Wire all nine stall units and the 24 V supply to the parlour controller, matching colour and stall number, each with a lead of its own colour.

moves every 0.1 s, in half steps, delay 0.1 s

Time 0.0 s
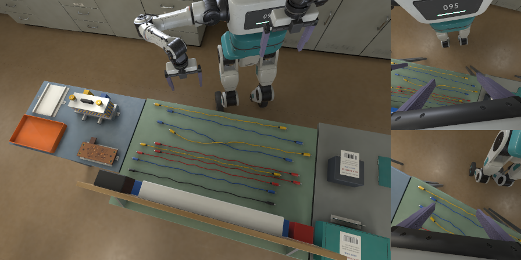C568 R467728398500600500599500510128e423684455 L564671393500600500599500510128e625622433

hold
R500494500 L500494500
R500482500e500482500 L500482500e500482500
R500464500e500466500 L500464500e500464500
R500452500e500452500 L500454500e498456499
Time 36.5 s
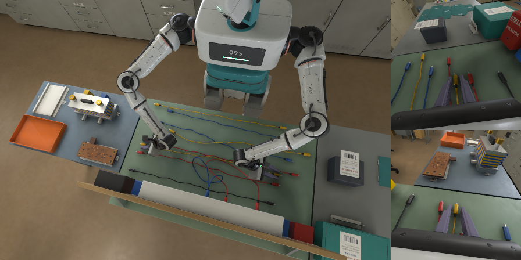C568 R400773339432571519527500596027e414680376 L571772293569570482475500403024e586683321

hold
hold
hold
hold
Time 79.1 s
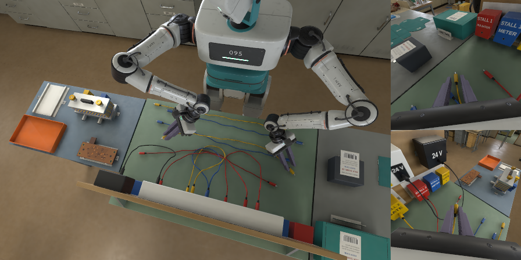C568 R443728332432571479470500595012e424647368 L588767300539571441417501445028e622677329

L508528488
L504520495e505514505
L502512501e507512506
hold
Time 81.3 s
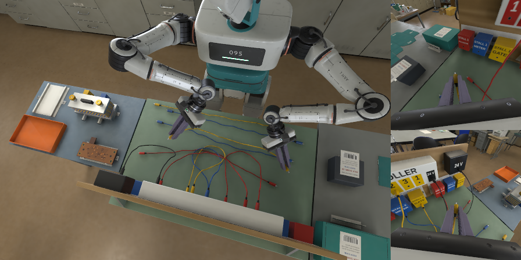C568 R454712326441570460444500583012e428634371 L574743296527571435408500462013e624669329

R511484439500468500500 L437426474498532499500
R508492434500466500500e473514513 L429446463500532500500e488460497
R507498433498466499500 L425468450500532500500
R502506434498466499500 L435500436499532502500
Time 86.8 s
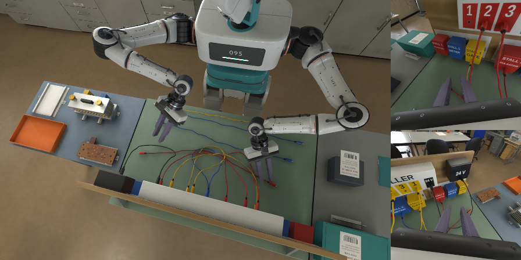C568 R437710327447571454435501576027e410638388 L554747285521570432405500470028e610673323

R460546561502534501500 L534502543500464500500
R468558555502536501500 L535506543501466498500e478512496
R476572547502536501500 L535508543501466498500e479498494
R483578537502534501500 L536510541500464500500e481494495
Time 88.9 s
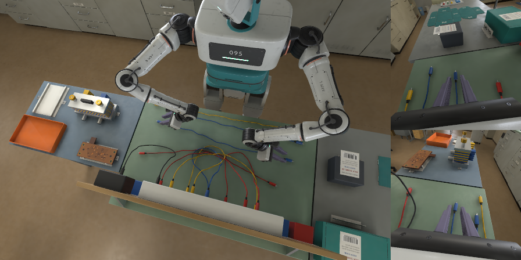C568 R427765370432570519526500597027e414675375 L582765312568571481474500404028e600678321

R475522507500508500500 L528524496500510500500
R477530508500508500500 L528530496500510500500
R484530504 L520530497500508500500
R491524502 L511524499
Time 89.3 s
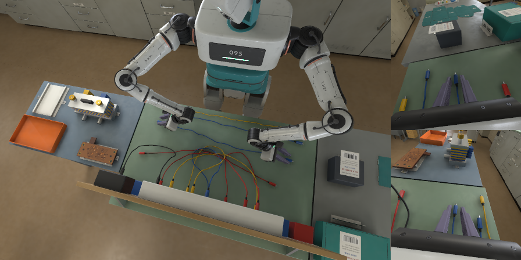C568 R422770371432570522531500595027e412677377 L587770311567571477468500405028e603679322

R496516501 L502516499
R500508500
L500502500
hold
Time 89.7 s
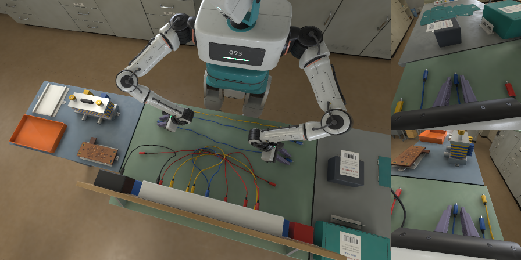C568 R421773371432570522531500595027e412679377 L588773311567570477467500406028e603681323

R500500500500500500472 L500502500499500502473
hold
hold
hold
hold
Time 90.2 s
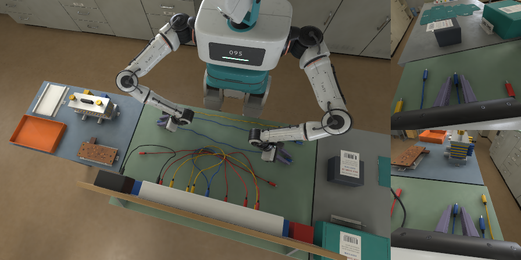C568 R421773371432570522531500595013e412679377 L588773311567571477467500406018e604681323

hold
hold
hold
R503484490 L494482500500502500500
R505466481500498500500 L487460501500504500500
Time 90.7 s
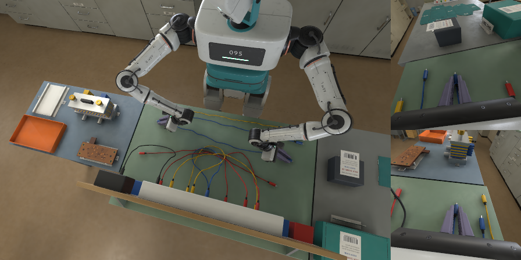C568 R421772371432570522531500595012e412679377 L588772311567571476467500406013e604681323

R508452473501486498500 L483436501500514500500
R505442466500472500500e499454496 L481422501501524498500e508448494
R502438463500466500500 L480416498501528498500e503444497
R501440461500466500500 L480416496501528498500e509444498
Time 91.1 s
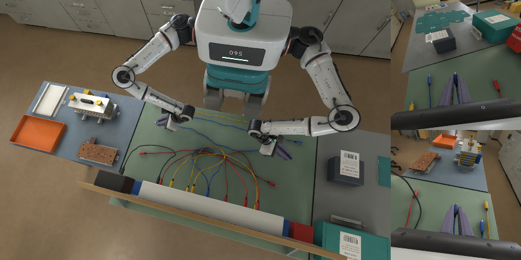C568 R423761364430571512517500599012e412672377 L584757311563571467454500411013e605673322

R497442458499466502500 L481418495500528500500e513444504
R494444457499464502500 L481420493500530500500e509432507
R490446454500464500500 L482418489501530498500e507420510
R487450451500464500500 L483418487501528498500e514428516
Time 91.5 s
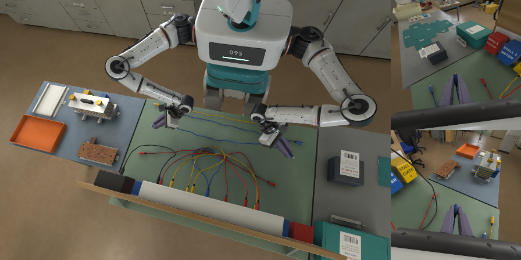C568 R422747353430571490486500599012e409658380 L579736310552571452433500426013e608655323

R485452450499466502500 L478420483500528500500
R483452449500466500500 L473424480500528500500
R482454447500464500500e469484558 L463432477500528500500
R480460445500464500500e460510568 L449438473500530500500
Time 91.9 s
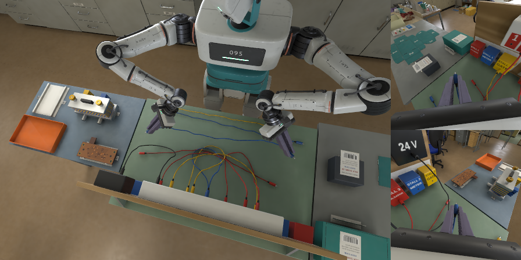C568 R418736342435571472460500592012e404651391 L572719305540571442418500443013e613643328

R480466440498464501500e462522566 L440450470500530500500
R478470438498464501500e470522562 L432462470500528500500
R479480434500464500500e476520554 L426472468498528499500
R482490432500464500500e484522541 L424480468498530499500
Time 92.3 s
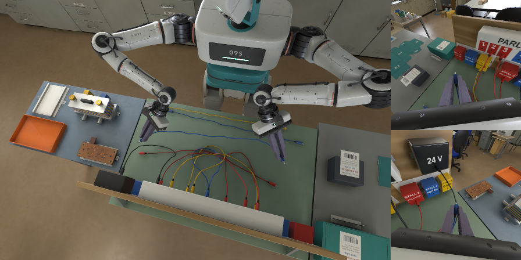C568 R414730330444570457439500579012e398654401 L560711300529571436408500460013e611639329

R484504433498464501500e489520530 L424490468499532502500
R488516434498464499500 L422496467499530502500
R491530437500464500500 L422500467499530502500
R492540441500464500500 L421504465500530500500
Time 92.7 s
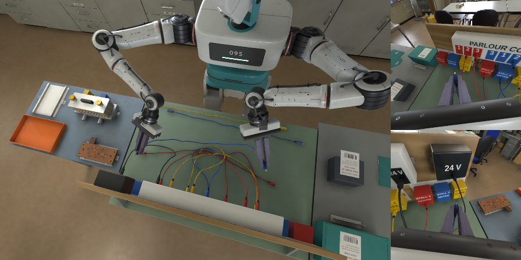C568 R411731315457570443420500560012e395658408 L542709292513571430402500482013e605637328

R496550449500462500500 L426508462500530500500
R497556453500464500500e498532499 L426512460499530502500
R498566456501468498500 L426518452499532502500
R499572458501472498500 L429526444499534502500
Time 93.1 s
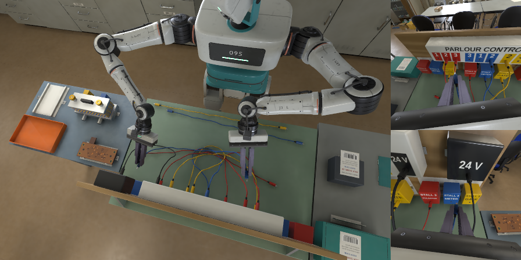C568 R409742303473570434407499537012e395663408 L525711284497571429400500505013e599640325

R504572466500482500500 L442534440499530502500
R504568472500492500500 L456538442499524502500
R505552481 L473532455499514502500
R503534488 L488524470
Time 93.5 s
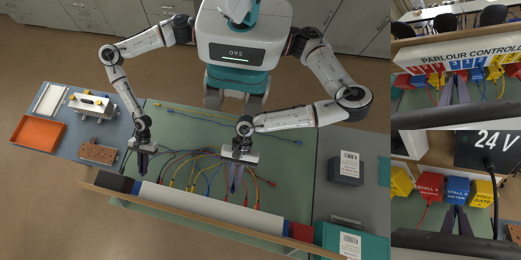C568 R409758295482570431403500525012e397670400 L513719270482571432403500525013e596648322

R501516496 L496514486
hold
hold
hold
hold
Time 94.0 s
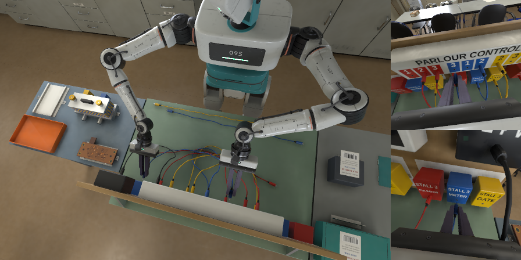C568 R409760295482570431403500526012e398671399 L512720268482570431403500526013e595649322

R498502491 L498498491
R497502482 L497498482
R497500480 L495500480
R495498482 L497500482
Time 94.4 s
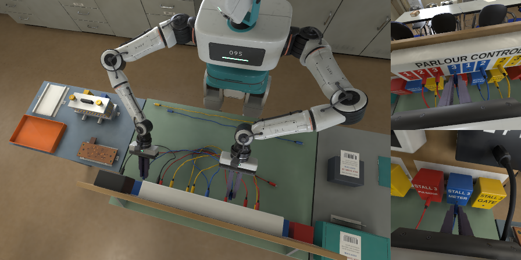C568 R409761292482570431403500526012e399672397 L512720265482571432403500525013e595649322

R497498482 L495498482
R494496477 L494496476
R493496473 L494496471
R492494469 L493494467
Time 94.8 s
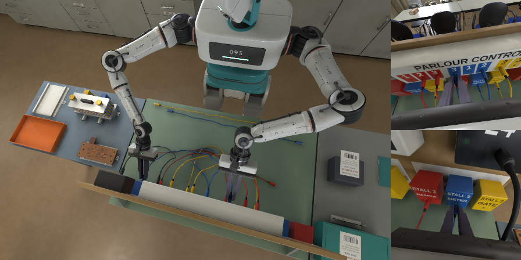C568 R408761291482572433403500526012e400671395 L511720264482572433403500526013e594650322

R492496469 L493494467
R494494476
R494494476494500500500
hold
R494494477 L494494477
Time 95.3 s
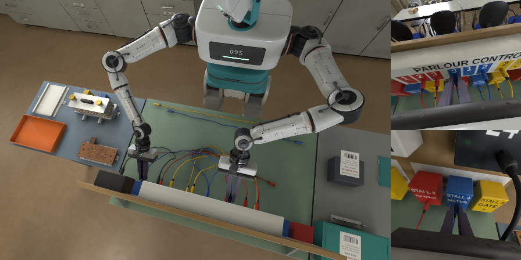C568 R408761290482572433403500526012e400671393 L511720263483573434403500526013e593650322

R499496489 L499498489
R501500502 L501500502
R503500505 L503500505
hold
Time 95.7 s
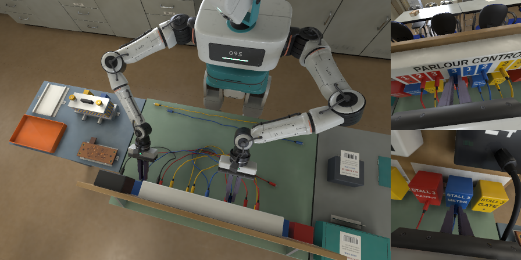C568 R408761290482570431403500526012e400671395 L511720263482571432403500526013e594650322

hold
R499498502 L501498502 B500500500
hold
hold
R500498500
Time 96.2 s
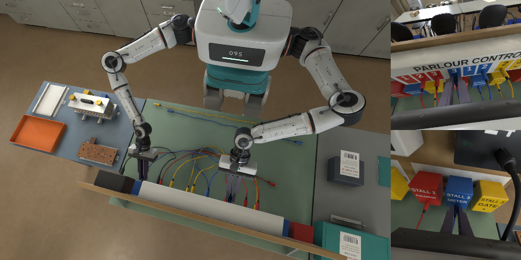C568 R408761290482570431403500526012e399672395 L511720263482571432403500526013e594650321

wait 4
R499500502500500500510 L499500502500500500510
R499500502500500500508 L499500502500500500508
hold
hold
hold
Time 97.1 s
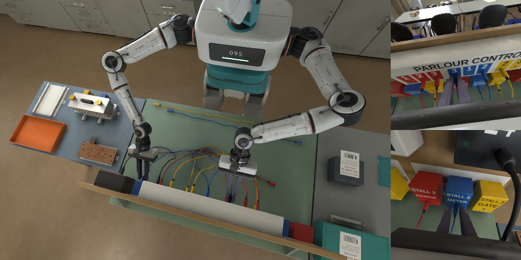C568 R408761290482570431403500526022e399672395 L511720263482571432403500526013e594650321

hold
R501498502 L503496503
R505492512 L509488521
R507484521 L516476540500496500500
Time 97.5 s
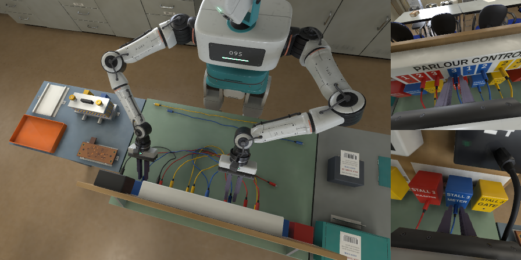C568 R408761290482570431403500526020e399672396 L511720263482571432403500526021e594650321

R510478530500502500500 L525464557500486500500
R508476538500508500500 L537460567501476498500
R508476538500516500500 L549464562501468498500
R509476536500524500507 L558472552500464500507
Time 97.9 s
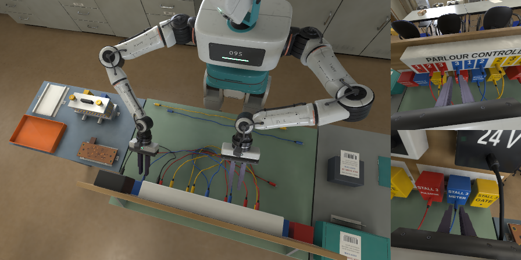C568 R410756297480570432404500528020e397670401 L517713275488570430401500516021e597645323

R507478535500530500500 L568482540500464500500e502478509
R507478535500534500500 L575492528502462499500e509482507
R506480537502536501500 L579506521502462499500
R506482539502536501500 L579520514501462498500
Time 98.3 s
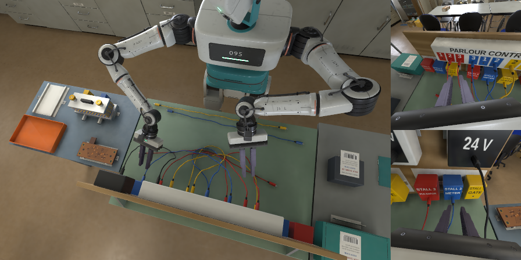C568 R411751305466570438413500549027e396670402 L531709285507571430401500489022e598640325

R503486540500536500500 L570540510501462498500
R501488540500536500500 L557554506500464500500
R497496541500536500500 L543568502500464500500
R495504540500536500500 L531576501501464498500
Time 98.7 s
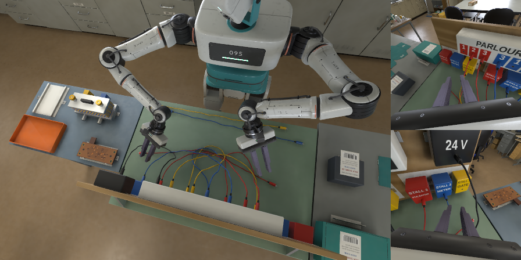C568 R412747314450570450429500571027e398670398 L547717287527571435408499462028e599645324

R490514537502536501500 L521582500501464498500
R487524532502536501500 L515582498500464500500e456550487
R487532525500536500500e517518469 L513582498500464500500
R484534520500536500500e519518468 L513580498500464500500
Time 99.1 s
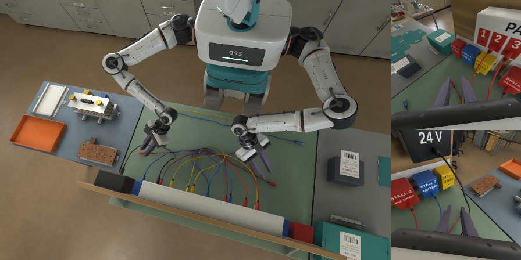C568 R410751323437571468455500589027e402674390 L553737287547571447425500434028e588659320

R484538518502534501500e521522469 L514580496500464500500
R486538513500534500500 L514580496500466500500
R489536509500532500500 L516574496499470502500
R490532506500528500500 L516564496499472502500
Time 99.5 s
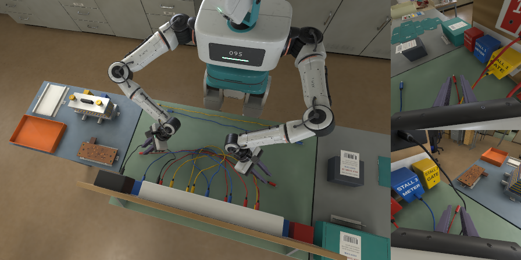C568 R407759326431570486480500598027e407679384 L556755286560570462446501416028e580673320

R493524504500520500500 L511548497499480502500
R495516503501514498500 L507530498500488500500
R498506501 L502512499500494500500
R500502500 L500504500
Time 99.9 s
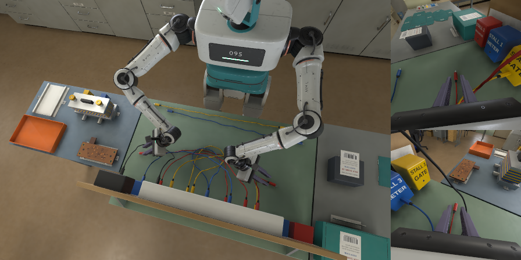C568 R405764327429571496494500600027e409682381 L558764285564571470458500409028e578679320

hold
hold
R513488504
R530476513
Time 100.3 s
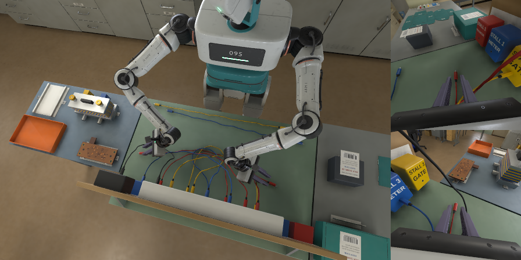C568 R405764327430571496494500600027e410682381 L558764285564571471458500409028e578679321

R546464530
R552460550
R534478570
R509502584e479500531
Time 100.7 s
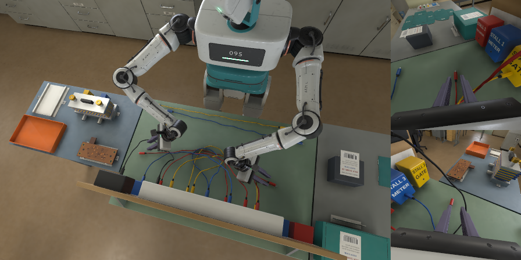C568 R416756335430571495494501600027e408681383 L558764285564571471458500409028e578679321

R481524574
R463536550
R464534531
R474524520
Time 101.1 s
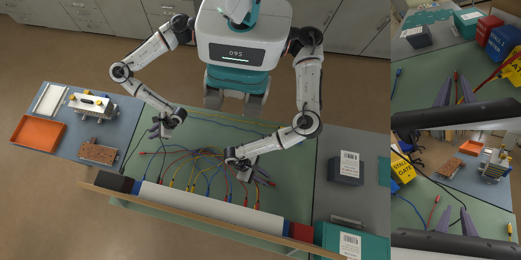C568 R411762349430571495494501600027e402681392 L558764285564571471458500409028e578679321

R486516513
hold
hold
hold
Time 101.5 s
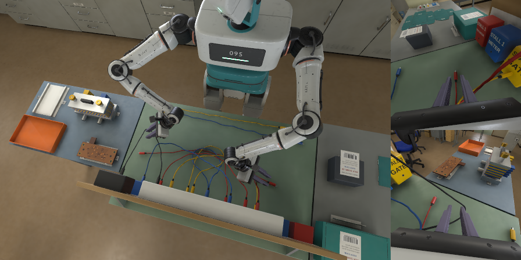C568 R408763349429570494493501600026e402682393 L558764285564571471458500409028e578679320

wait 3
R515504498
R534500485
R556494470
R574482461e546504434
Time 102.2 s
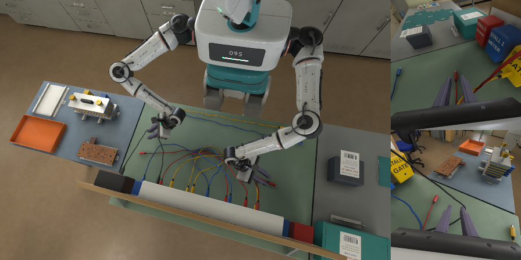C568 R412763348429571495493500600027e404683390 L558764285564571471458500409028e578679321

R570456466e544472433
R552430479e532438447
R527420491e518422468
R509424498e506422485
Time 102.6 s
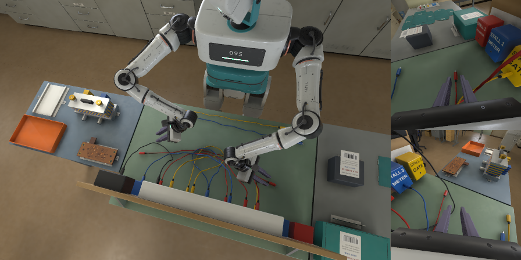C568 R426754341429571496494500600027e412677377 L558764285564571471458500409028e578679321

R502442501e503436497
R499462502e507450496
R499480502
hold
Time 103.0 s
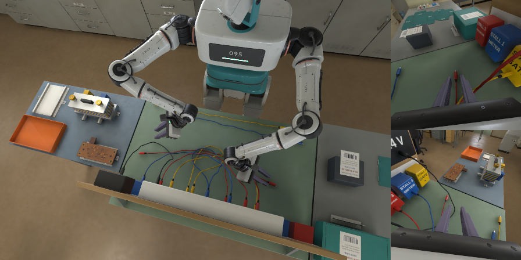C568 R427741341430571496494500600027e413662375 L558764285564571471458500409028e578679321

hold
hold
hold
hold
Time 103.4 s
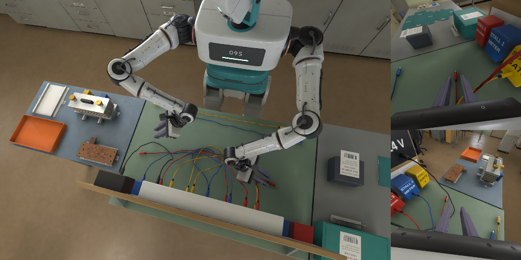C568 R427740341430571496494500600027e413661375 L558764285564571471458500409028e578679321

R483506510
R460514524500502500500
R437526538500504500500
R424538547500504500500
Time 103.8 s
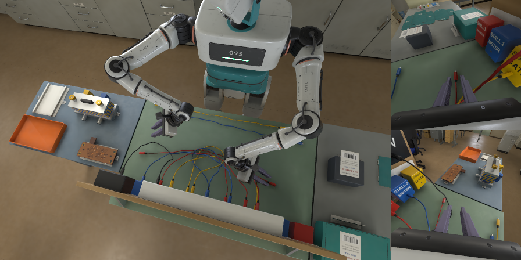C568 R419743346430571497496500600027e408662382 L558764285564571471458500409028e578679321

R422552547500506500500
R431562539e472518546
R450576515499504502500
R469582483500506500500e508548488
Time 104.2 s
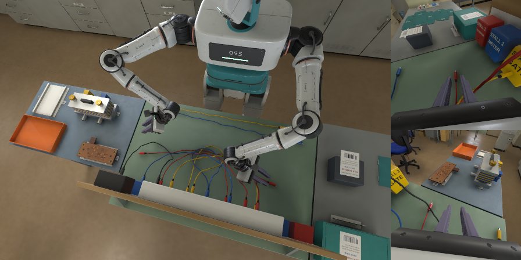C568 R404757354429571500500500600027e401667391 L558764285564571470458500409028e578679321

R479560442500504500500e518548472
R483530412500504500500e529526456
R492508404500504500500
R498500412498504499500
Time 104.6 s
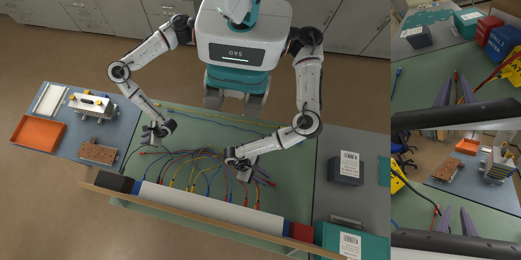C568 R400766337429570503504499600027e408674381 L558764285564571471458500409028e578679321

R505496433
R508496457
R506498479
hold
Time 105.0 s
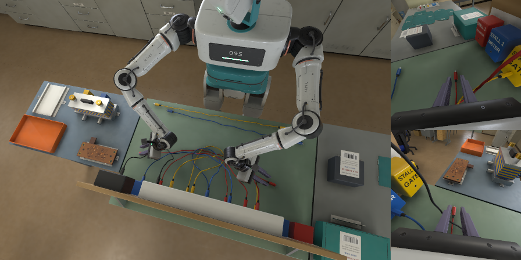C568 R401765327429571504505500600027e412676376 L558764285564571471458500409028e578679321

R501500498500500500500
R500500500
hold
R498502501 L502500499
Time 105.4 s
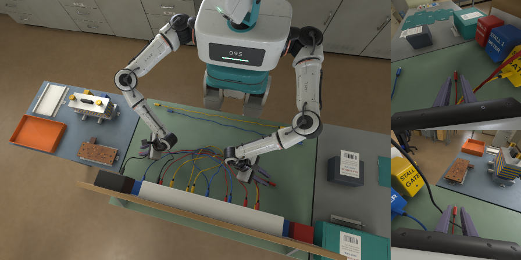C568 R401765327429571504505500600027e413676375 L558764285564571471458500409028e578679321

R496510501500498500500 L514508496500504500500
R492520500500496500500 L526520491500508500500
R492526498500496500500 L528528489500508500500
R496528499 L524530490500508500500
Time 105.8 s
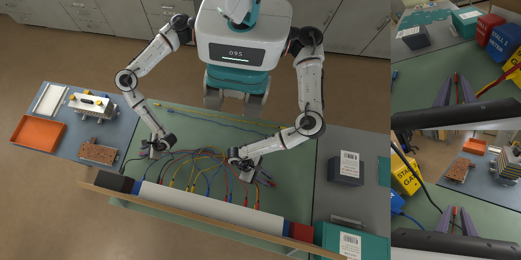C568 R400769326429571502503500600027e413678376 L563768284563571468454500411028e582680320

R500524500 L514528494
R498516499 L507522498
R500508500 L502512499
hold
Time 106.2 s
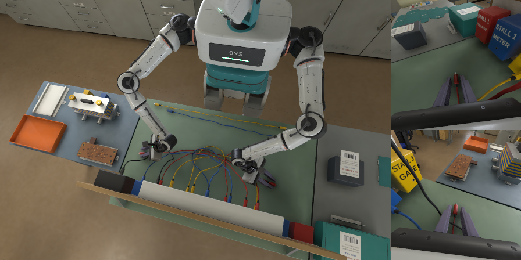C568 R399773326429571502503500600027e414680375 L565773283562571466452500412028e583682321

hold
R500502500500498500472 L500502500500500500473
hold
hold
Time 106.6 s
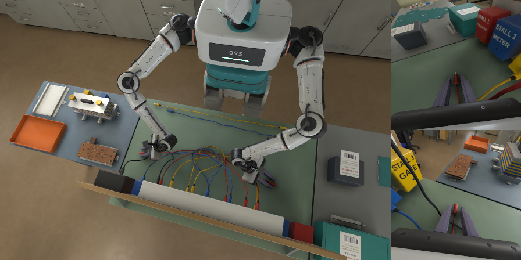C568 R400773326429571501502500600027e414680375 L565773283562570466452500412027e582682321

hold
hold
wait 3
R504484516 L505486518
R510470538 L510472538e524470494
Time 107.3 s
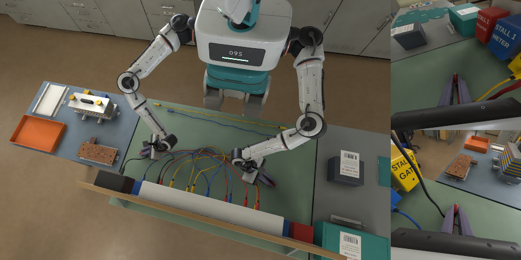C568 R400773327429571501502500600012e414680375 L565773283562570466452500412013e582682321

R517462565e468470532 L515462563e533464495
R522462585500502500500e466470538 L522462585
R525470594e467480543 L526470597
R526480599e471492542 L527478601
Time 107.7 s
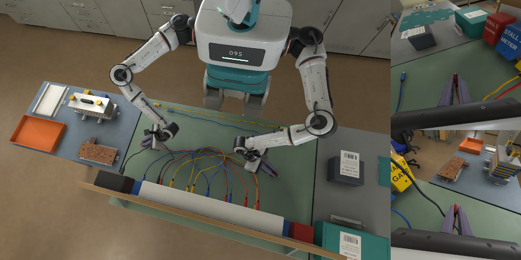C568 R403765340429571500501501600012e407674383 L568765296562571465452499413013e589676320

R527486601e476500539 L527484603
R528488599e480500534 L525488603
R529486594 L522488604501502498500e488494497
R534478587 L515482602502506499500e457480496
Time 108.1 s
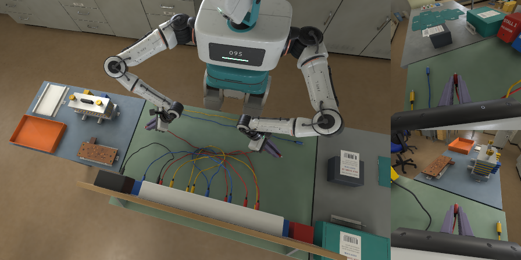C568 R410761365430571500502501600012e400673393 L574761322561571465451499413013e592676320

R543462562502500501500 L494468586502508499500e433462495
R550444529500498500500 L476458564501510498500e413446498
R547434482499496498500e507492483 L465456519501512498500e430434505
R535430443499494498500e522448458 L463458475500514500500e469440506
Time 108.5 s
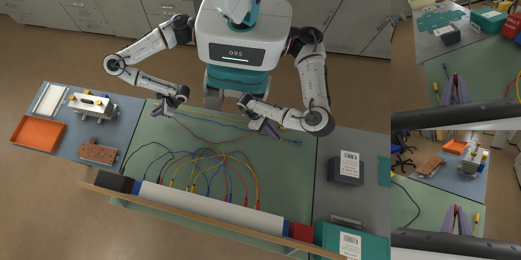C568 R420751375430571499500501600012e401672392 L572754338559570460444500417013e577665320

R523428426498492499500e526412451 L477468443502516501500
R517424419494490498500e522412473 L497480429502518501500
R507424423495488496500 L511484426500520500500
R503422424493486494500 L516486428498524501500e559474504
